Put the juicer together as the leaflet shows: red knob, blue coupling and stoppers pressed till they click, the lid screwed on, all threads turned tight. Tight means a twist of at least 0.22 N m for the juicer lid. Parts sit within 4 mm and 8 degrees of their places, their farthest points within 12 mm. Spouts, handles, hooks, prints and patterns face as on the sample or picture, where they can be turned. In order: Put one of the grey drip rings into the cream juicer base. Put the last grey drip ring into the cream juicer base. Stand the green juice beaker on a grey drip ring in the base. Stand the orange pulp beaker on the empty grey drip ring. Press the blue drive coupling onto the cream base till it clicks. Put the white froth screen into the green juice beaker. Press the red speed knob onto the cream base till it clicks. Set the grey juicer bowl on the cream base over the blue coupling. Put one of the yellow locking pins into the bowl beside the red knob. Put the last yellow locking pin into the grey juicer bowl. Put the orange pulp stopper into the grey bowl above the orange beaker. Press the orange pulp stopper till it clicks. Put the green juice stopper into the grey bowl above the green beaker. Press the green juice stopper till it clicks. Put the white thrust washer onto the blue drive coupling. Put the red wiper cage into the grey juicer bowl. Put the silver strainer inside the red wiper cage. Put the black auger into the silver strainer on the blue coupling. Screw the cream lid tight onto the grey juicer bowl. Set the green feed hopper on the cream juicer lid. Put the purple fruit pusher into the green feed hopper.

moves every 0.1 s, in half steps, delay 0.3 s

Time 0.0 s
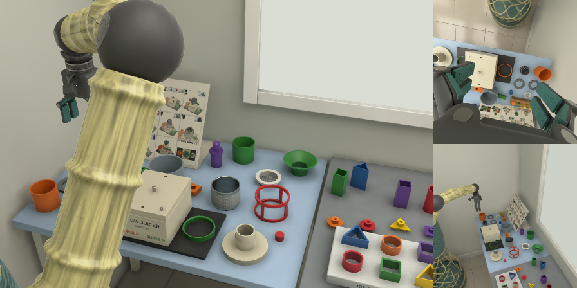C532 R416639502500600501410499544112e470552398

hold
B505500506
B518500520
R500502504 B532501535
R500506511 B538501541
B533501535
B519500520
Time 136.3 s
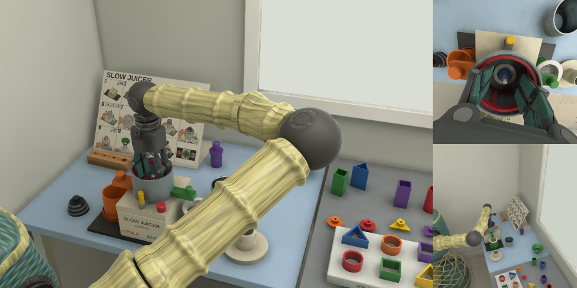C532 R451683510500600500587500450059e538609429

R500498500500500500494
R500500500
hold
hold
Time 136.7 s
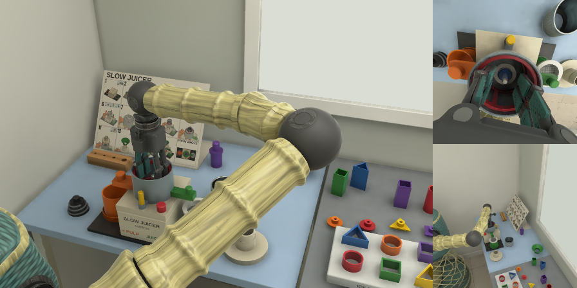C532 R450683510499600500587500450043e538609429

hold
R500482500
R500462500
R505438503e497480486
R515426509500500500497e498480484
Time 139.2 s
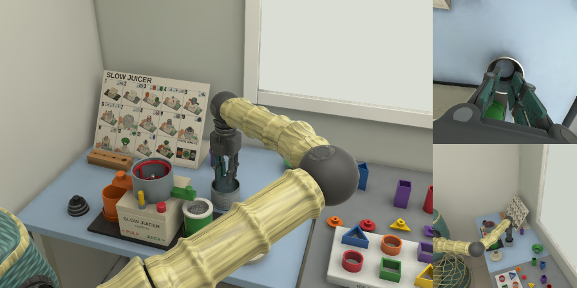C532 R502703535500600500587500450025e548627426

R498538500e503520505
R498546500e505526505
R498542500
R498530499500500500522
R498512500
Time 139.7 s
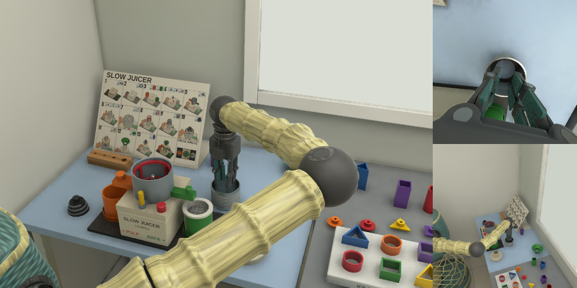C532 R502708535500600500587500450025e548629427

hold
hold
hold
hold
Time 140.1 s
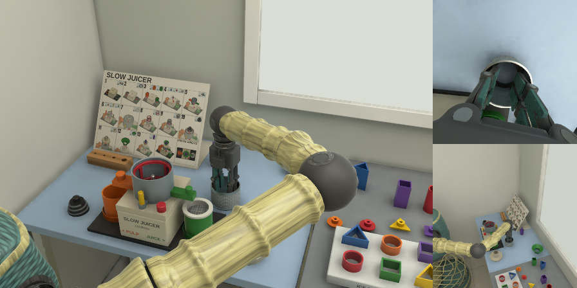C532 R502715535500600500587500450043e548632428

R498480499
R495458497
R481428490e497470488
R467406484e495462487
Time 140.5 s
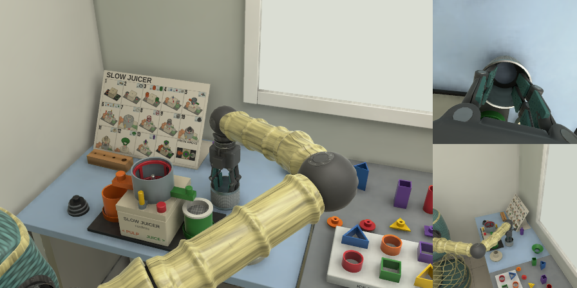C532 R502715535500600500587500450045e548632428

R460396481e492456485
R458396482e489454488
R460396481e487454491
R460396481e487454491
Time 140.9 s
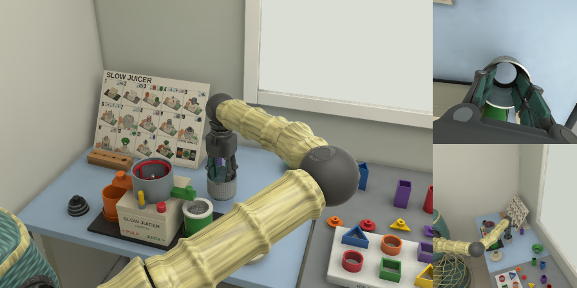C532 R498701533500600500587500450045e548626425

R458396480500500500500e483452492
R453400477e482454492
R439412472e480456495
R427428465e479460499
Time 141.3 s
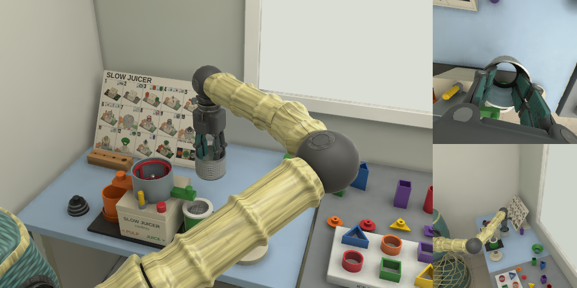C532 R490679529500600500587500450045e545616423

R413456458e480466503
R404480454e479470507
R401498453e478474512
R406508454e479480516
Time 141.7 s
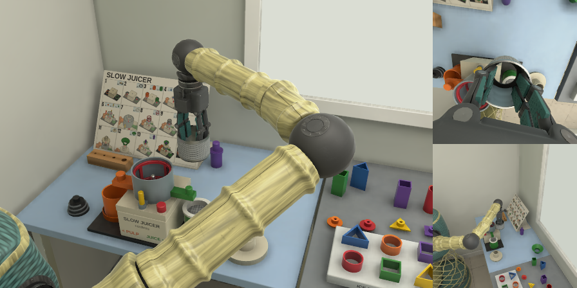C532 R477660523500600500587500450045e541607421

R427514463e483488515
R451514477
R477508489
R493502496
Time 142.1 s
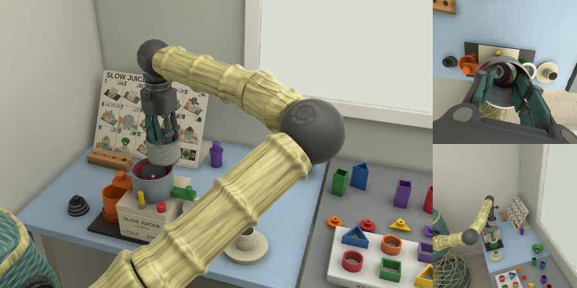C532 R457658513500600500587500450045e537601423

hold
hold
R500512502
R500524502
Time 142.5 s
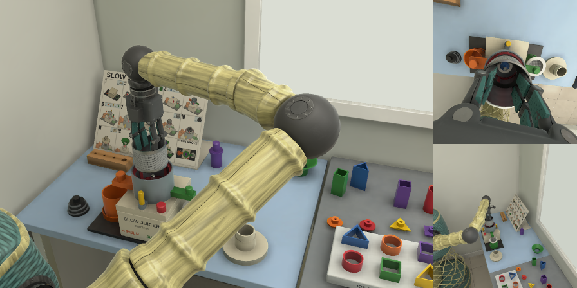C532 R450660510500600500587500450045e535600425

R500530500
R500530498
R498536499e506518509
R498546500
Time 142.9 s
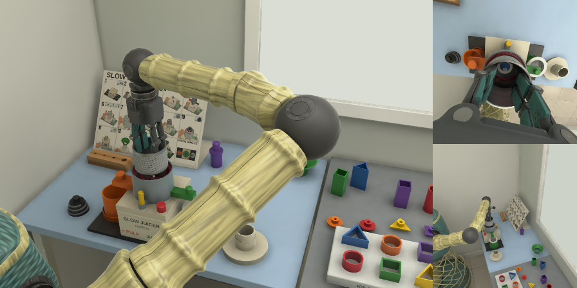C532 R450663510500600500587500450045e535601425

R500554500
R500552500
R498544499
R500532500e506518507
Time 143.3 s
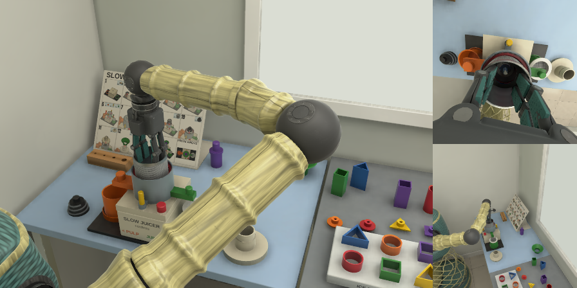C532 R450671510500600500587500450045e536604427

R500516500
hold
R498500499
hold
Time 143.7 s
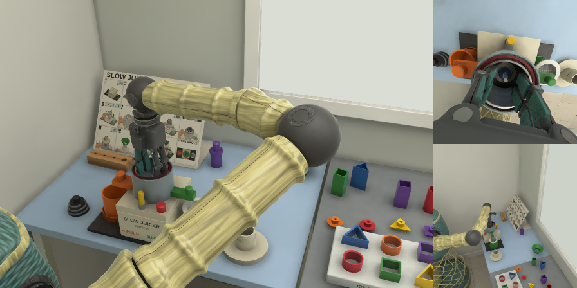C532 R450681510500600500587500450045e537608429

hold
R500498500500500500490
R500498500500500500490
R500498500500500500490
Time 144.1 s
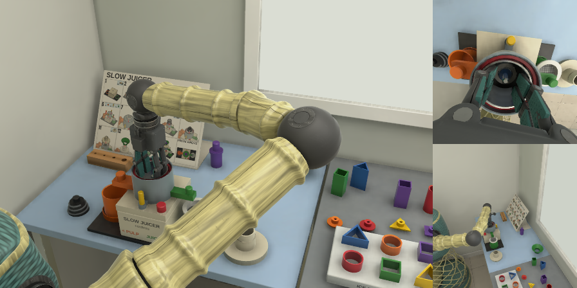C532 R450682510500600500587500450045e538608429

R500500500500500500495
hold
hold
hold
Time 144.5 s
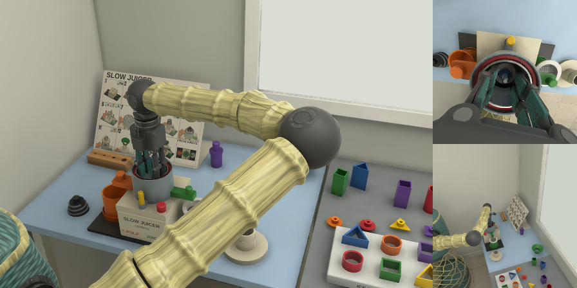C532 R450682510500600500587500450036e538608429

hold
R498480500
R496458501
R484434504
R467424508e474466511
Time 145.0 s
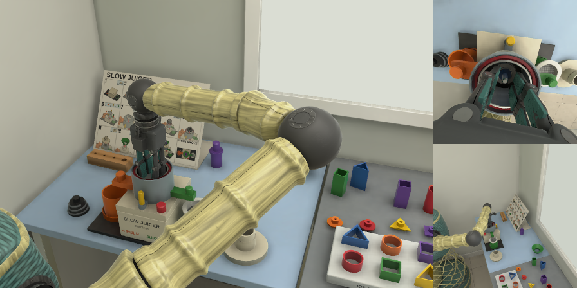C532 R450682510500600500587500450030e538608429

R435448519e454470539
R406484528e438474563
R392514532e427482577
R394528529500500500504e429492576
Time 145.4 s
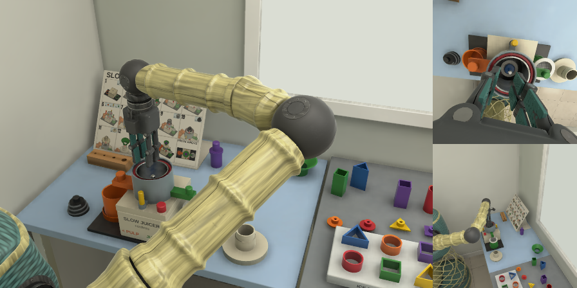C532 R445668511499600500587501450030e534603429

R403548525e434504573
R411564525500500500507e439512569
R418576525e441522569
R421582522e441528567
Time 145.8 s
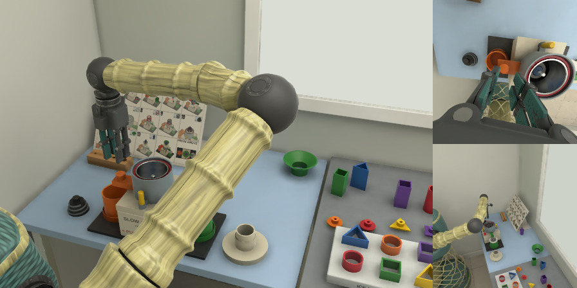C532 R423671517500600500587500450033e520598443

R425582521502500501500e444530562
R425582521e441534560
R425582521e437536560
R427580521e438538555
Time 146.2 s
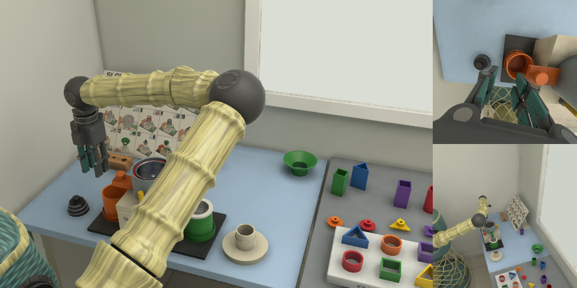C532 R406687522501600499587499450037e506602459

R444560516
R463540509
R484520504
hold
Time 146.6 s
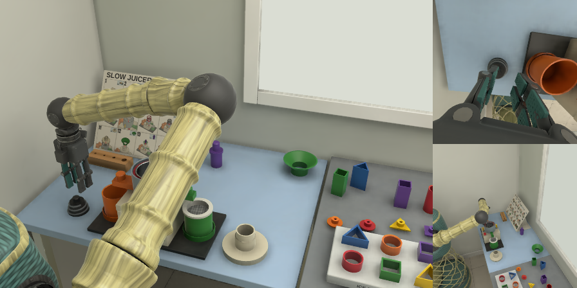C532 R390704527500600499587499450037e492610471

hold
hold
R498516500
R496534501
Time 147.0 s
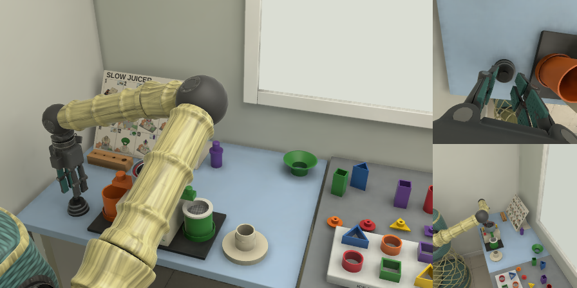C532 R387708528500600500587500450037e488612475

R496542501e497522511
R498536500e499522511
R500522498
hold
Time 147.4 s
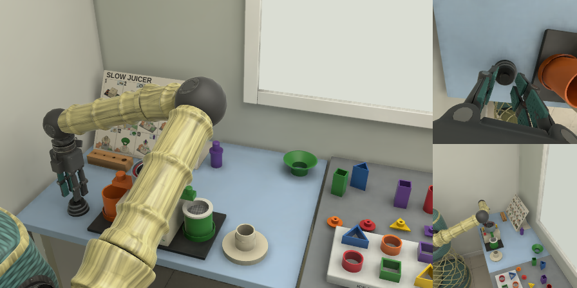C532 R386712528500600500587500450037e487613476

hold
R500498500500500500473
hold
hold
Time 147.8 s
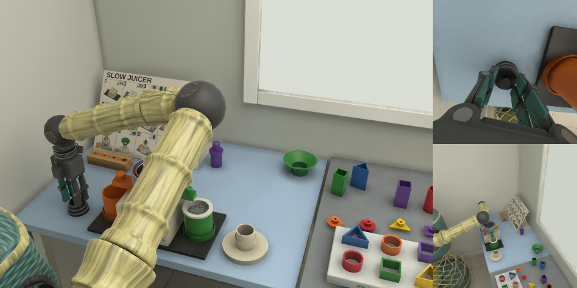C532 R386716528500600500587500450037e487616477

R500500500
hold
hold
R500482500
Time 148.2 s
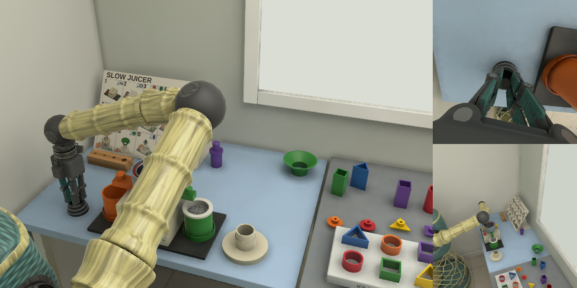C532 R386716528500600500587500450018e487616477

R500462500
R500430500e508468482
R504408499e511462477
R516398496e521456468
R531400490e531458461
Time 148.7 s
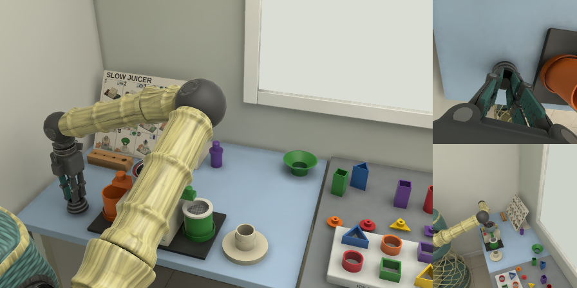C532 R386712528500600500587500450018e487614476

R552412485e544464456
R567424481e557468448
R577430478e562472445
R579430478e564478442
